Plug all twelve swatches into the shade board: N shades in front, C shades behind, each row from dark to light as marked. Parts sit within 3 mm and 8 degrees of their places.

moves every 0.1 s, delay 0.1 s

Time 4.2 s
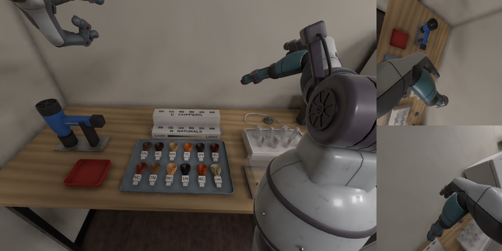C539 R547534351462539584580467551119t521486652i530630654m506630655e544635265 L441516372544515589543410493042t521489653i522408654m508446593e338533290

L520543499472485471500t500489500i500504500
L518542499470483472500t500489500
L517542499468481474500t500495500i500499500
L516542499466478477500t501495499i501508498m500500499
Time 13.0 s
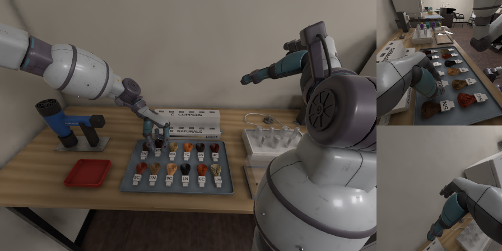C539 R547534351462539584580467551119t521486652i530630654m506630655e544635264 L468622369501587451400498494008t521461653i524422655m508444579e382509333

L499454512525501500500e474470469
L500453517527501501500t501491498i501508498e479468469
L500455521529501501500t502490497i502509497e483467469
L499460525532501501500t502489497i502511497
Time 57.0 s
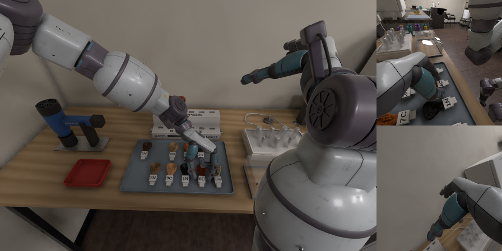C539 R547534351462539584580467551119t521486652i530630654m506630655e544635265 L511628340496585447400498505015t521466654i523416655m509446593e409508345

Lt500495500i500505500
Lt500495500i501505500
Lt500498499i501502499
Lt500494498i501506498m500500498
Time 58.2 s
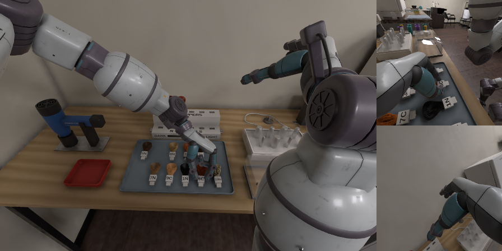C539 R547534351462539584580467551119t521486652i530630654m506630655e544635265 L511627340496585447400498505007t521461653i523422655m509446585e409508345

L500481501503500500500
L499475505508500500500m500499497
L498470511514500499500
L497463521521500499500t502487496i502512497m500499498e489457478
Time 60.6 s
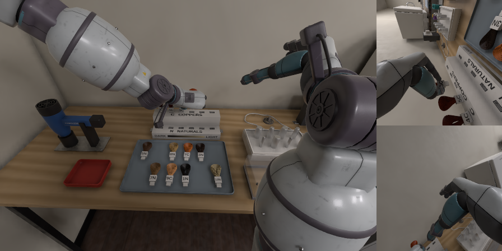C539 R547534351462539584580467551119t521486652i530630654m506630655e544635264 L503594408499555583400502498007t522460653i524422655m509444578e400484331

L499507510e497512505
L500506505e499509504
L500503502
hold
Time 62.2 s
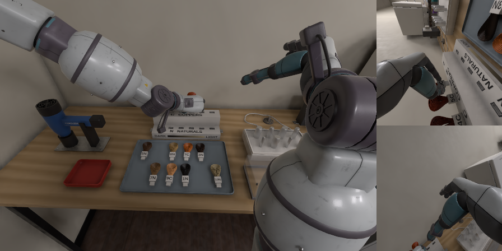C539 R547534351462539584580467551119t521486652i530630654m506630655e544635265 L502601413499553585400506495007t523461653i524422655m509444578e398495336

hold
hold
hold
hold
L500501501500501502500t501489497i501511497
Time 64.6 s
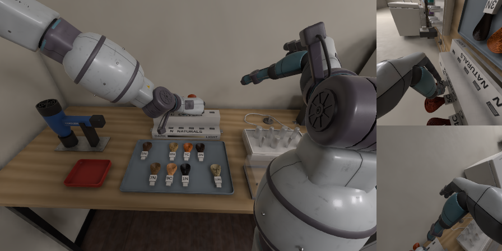C539 R547534351462539584580467551119t521486652i530630654m506630655e544635265 L502604413498554584400503496007t522461653i523422655m509444578e400495337

L499506501
L499506501
L499506501499500500500
L499506501
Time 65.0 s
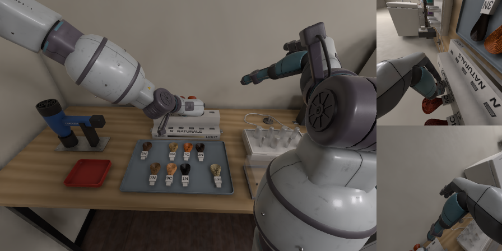C539 R547534351462539584580467551119t521486652i530630654m506630655e544635265 L502606413498554584400502496007t522461653i523422655m509444578e401496338

L499505501
hold
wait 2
L499502500t501494499i501506499
Lt500499500i500500501
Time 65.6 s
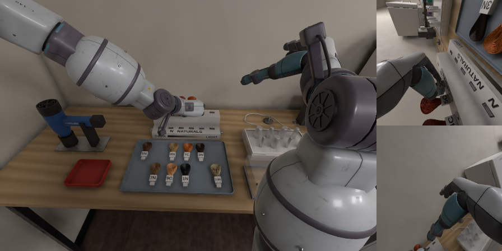C539 R547534351462539584580467551119t521486652i530630654m506630655e544635265 L502607413498555584400502496008t522461653i523422655m509444578e401497338

L499501501t500501500i500499500
hold
L500501501t500501500i500500499
L500500500t500502500
L501496496t500506500i499496500m500500501
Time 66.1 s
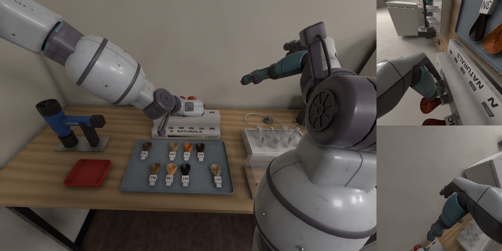C539 R547534351462539584580467551119t521486652i530630654m506630655e544635265 L502607413498555583400502496010t522462653i523420655m509444578e401497338

L501492492499500500500t500507500i499494500m500501507e497494496
L501489488496500501500t500505500m500502509e493491493
L501488485492500501500t500502500i500498500m500502509
L499492479482501501500m500500503
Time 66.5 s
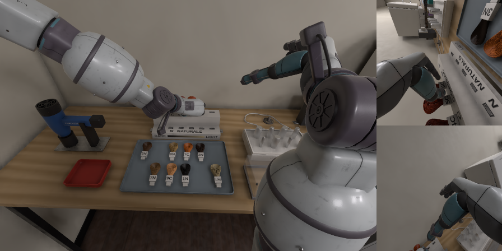C539 R547534351462539584580467551119t521486652i530630654m506630655e544635264 L502604410497557582400502496019t521469653i522415655m509446584e399494336

L496496475472502502500m500500503
L492499471465503502500m500500503
L490501467462502502500m500500503
L488503466461502503500m500499503e538465491
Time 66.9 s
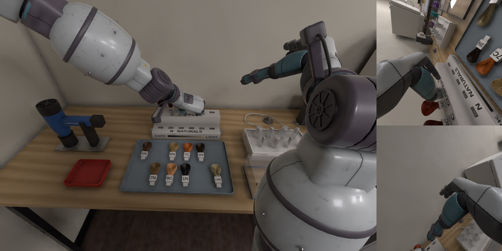C539 R547534351462538584580467550119t521486652i530630654m506630655e544635265 L501604399499581558400499499019t521469653i523414655m509447590e403480330

L489505466461502503500e530484500
L487510466460503503500e515507510
L486515466460503503500e502527518
L488518472462503503500e494543525
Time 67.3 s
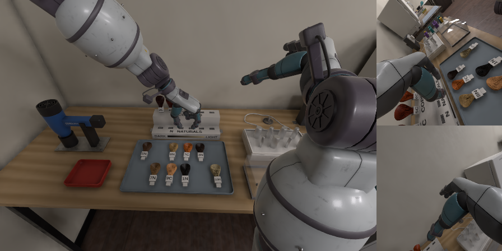C539 R547534351462538584580467550119t521486652i530630654m506630655e544635265 L497607382498600507400498504019t521469653i523414655m509446592e413473330

L491519480466502503500e492553528
L496519488475501502500e492549523
L500518494485501501500e495540517
L502513497493501501500e497525510
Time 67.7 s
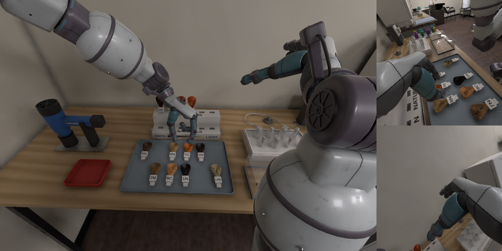C539 R547534351463539584580467551119t521486652i530630654m506630655e544635264 L494614371495592462400498509019t521469653i523414655m509446593e410491339

L502508498e497514505
L502504499
hold
hold
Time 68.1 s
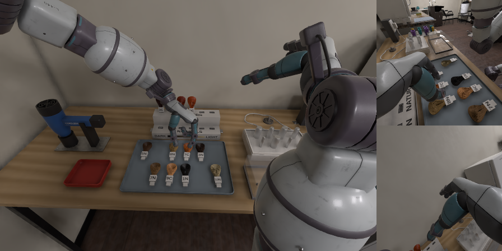C539 R547534351462539584580467551119t521486652i530630654m506630655e544635265 L494617370493590457401498510019t521469653i523414655m509446593e409498342

hold
L503503497500499500500e497503500
L507506495e496509502
L508509495500499500500e497511503
L507509497e498510503
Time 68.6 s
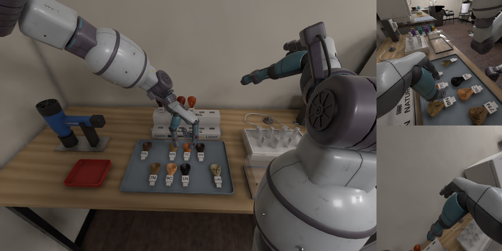C539 R547534351462539584580467551119t521486652i530630654m506630655e544635265 L496619369494590456400498509019t521469653i523414655m509446593e409500342

L504509498e497511503
L501509499e495511502
L500509500e495512502
L500509500e495512502
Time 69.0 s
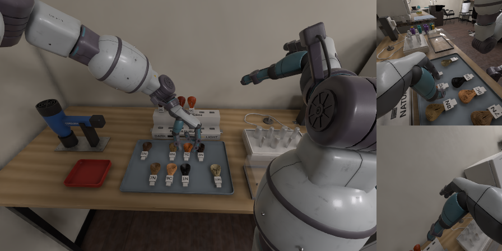C539 R547534351462539584580467551119t521486652i530630654m506630655e544635264 L498623368494590456400497509019t521469653i523414655m509446593e408505343

L500506501
L500504500
hold
hold
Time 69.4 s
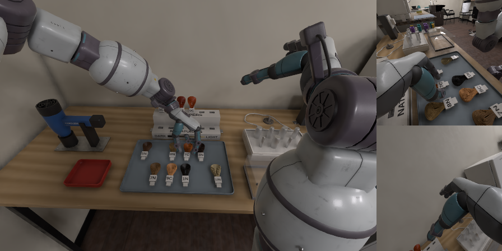C539 R547534351462539584580467551119t521486652i530630654m506630655e544635264 L497625368494590456400498509019t521469653i523414655m509446593e407508344

hold
hold
L500501501
L500503500
hold
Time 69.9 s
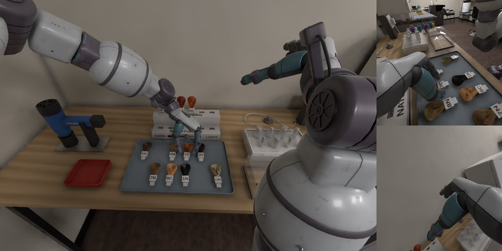C539 R547534351462539584580467551119t521486652i530630654m506630655e544635264 L498626368494590456400498509019t521469653i523414655m509446593e407508344

L500501500
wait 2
L500501500
L500502500
L500502500
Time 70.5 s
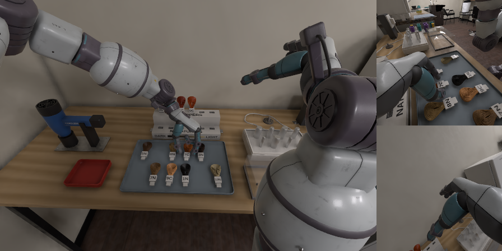C539 R547534351462539584580467551119t521486652i530630654m506630655e544635264 L498626368494590456400498509019t521469653i523414655m509446593e407509344

hold
hold
L500501500
L500503500
hold
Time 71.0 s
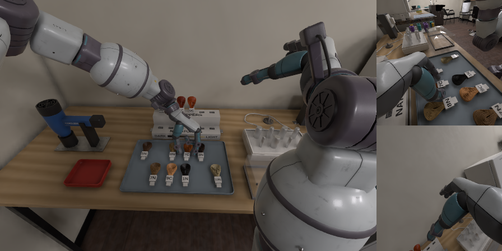C539 R547534351462539584580467551119t521486652i530630654m506630655e544635264 L498627368494590457400498509019t521469653i523414655m509446593e407509344

hold
hold
L500501500t500499500i500502500
L500502500t500495500i500505500
Li500505500
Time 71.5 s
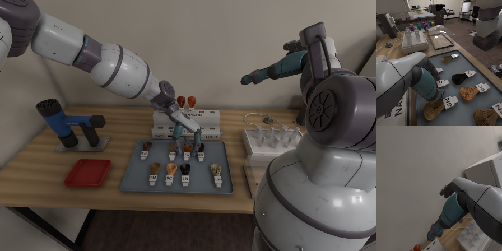C539 R547534351462539584580467551119t521486652i530630654m506630655e544635265 L498628368494590457400498509018t521469653i523415655m509446593e407509345

Lt500496500i501506500
Lt500496500i501506500
Li501506500
Lt500496500i501506500
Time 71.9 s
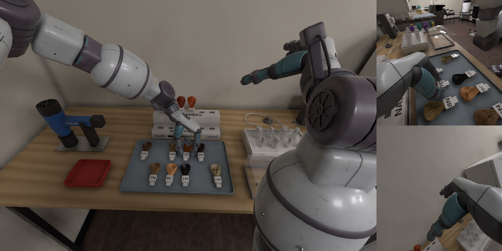C539 R547534351462539584580467551119t521486652i530630654m506630655e544635264 L498628368494590457400498509010t522464653i524421655m509446593e407510345

L500501500500500500500t500497499i500505498
Lt501492498i501509497m500500496
Lt501487496i502512496
Lt500491498i501507498m500500496
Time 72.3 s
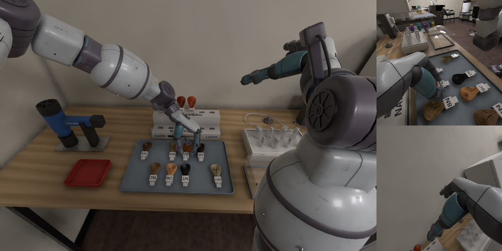C539 R547534351462539584580467551119t521486652i530630654m506630655e544635264 L498628368494590456400498509008t522463653i524424655m509446590e407510345

Lt500493498i501506498m500500496
L500500500t500496499i500504499m500500496
L500497500m500500496
L500492500m500500496
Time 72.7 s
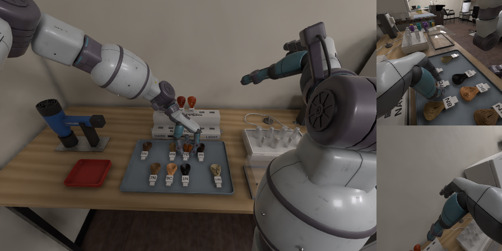C539 R547534351462539584580467551119t521486652i530630654m506630655e544635264 L498628368494590457400498509009t522463653i524423655m509445585e407510345

L500485500502500500500m500500496
L500479500505500500500
L503469503513499499500
L506461509522498498500t501495499i501506499m500499499
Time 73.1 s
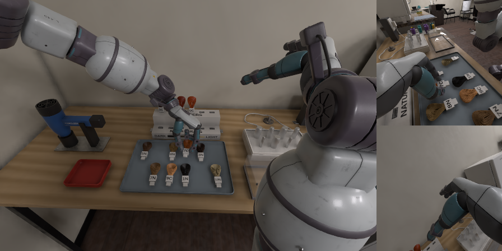C539 R547534351462539584580467551119t521486652i530630654m506630655e544635264 L498621368494592461400497508009t521463653i523423655m509445581e405505343

L511451516530498498500t501493498i501507498
L514448522534498498500t501492498i501508498m500499499
L517455527536498498500t501491498i502509497m500500499
L516468528535498498500t501489497i502510497m500500499
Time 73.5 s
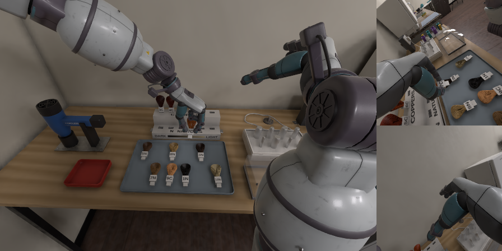C539 R547534351462538584580467551119t521486652i530630654m506630655e544635265 L503602378498600504400498504009t522463653i524423655m509444580e402484332

L511483520525498499500t501488497i502511497
L506494511514499500500
L502501507507500500500m500500499
L502501507506500499500t501492498i500507498
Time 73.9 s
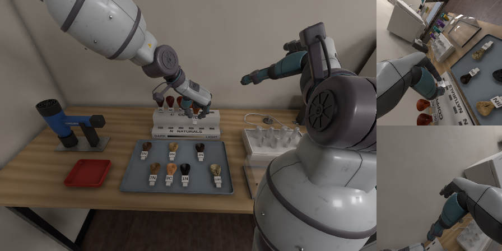C539 R547534351462538584580467550119t521486652i530630654m506630655e544635265 L507595387498594534400498501008t521463653i524424655m509444579e410468325

L502501506506500499500t501496499i500504499
L504500504507500500500m500500501
L505500504506500499500
L505499505506500499500m500500502e504499500
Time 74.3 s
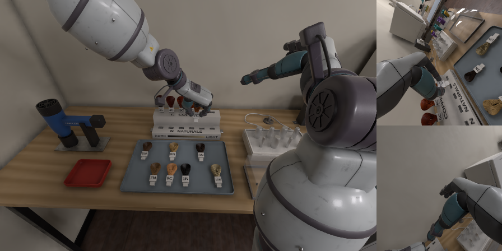C539 R547534351462539584580467551119t521486652i530630654m506630655e544635264 L508595389499590543400499501009t521463653i524423655m509444579e414466324

L501501506506499500500e502501501
L500501507507499500500e501502502
L502500506507499500500e499503503
L505501508510499500500e498507505
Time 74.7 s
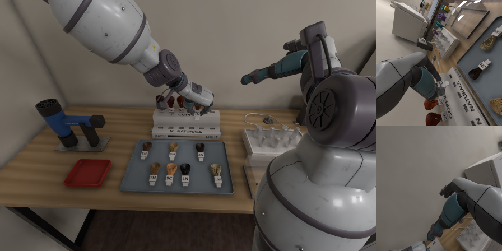C539 R547534351462539584580467551119t521486652i530630654m506630655e544635265 L509594392499586551400500499009t521463653i524423655m509444580e415466325

L511502519521499499500e494522514
L514503530530499498500t501494499e487542525
L513503532532499497500t502493498i501506498e480554529
L509504527527499498500t502492498i501507498m500500499e478556526
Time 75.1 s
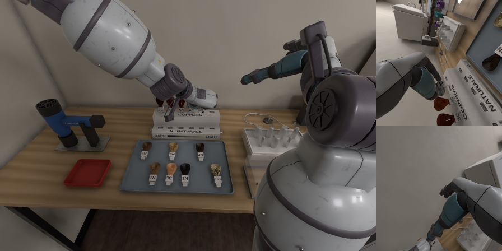C539 R547534351462539584580467550119t521486652i530630654m506630655e544635265 L513594402499566575400501497009t521463653i524423655m509444580e413475330

L505505521517499498500t502490498i501508498e479549519
L501505517509499498500t501489497i501510497e483537512
L499505513504500499500t501488497i501511497m500500499e488522506
L498507509
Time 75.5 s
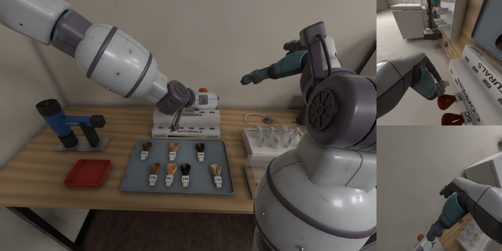C539 R547534351462539584580467551119t521486652i530630654m506630655e544635265 L515596411498549587400503495008t522462653i524424655m509444580e406493338

L499505504t501491498i501509498
L500503502t501496499i501505499
Li501504499
L500501500m500500501
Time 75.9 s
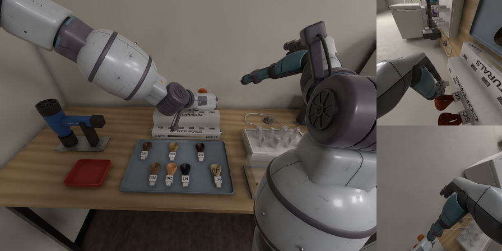C539 R547534351462539584580467551119t521486652i530630654m506630655e544635265 L514598413498549587400503496009t522463653i524423655m509444579e405497339

hold
hold
L500505499502500499500
L501508498504499499500
L501510498504499499500i500506498m500500501
